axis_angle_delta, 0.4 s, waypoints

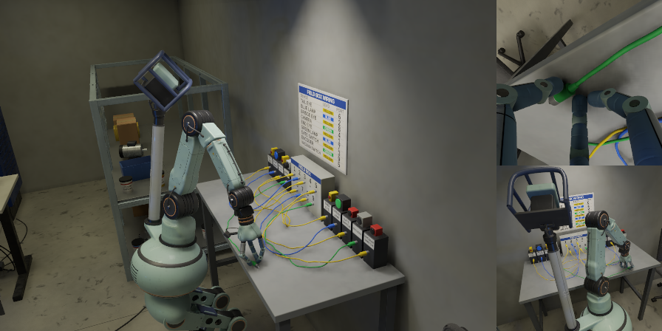R 121 -371 14, 3 -26 -97, 94 33 -5, 20, tips 0 -28 144, 5 17 144, -7 5 147. Base. Camera -473 -1588 937, 41 84 -37, 88 -46 -7

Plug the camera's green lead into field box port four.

position: 0.1 -0.2 0.3; rotation: 0.36 0.39 -0.85 1.3; gripper: 1.6; thumb: 0.0 -0.1 0.0; index: -0.1 -2.2 0.1; middle: -0.5 0.3 0.0
base: 0.0 0.0 0.0
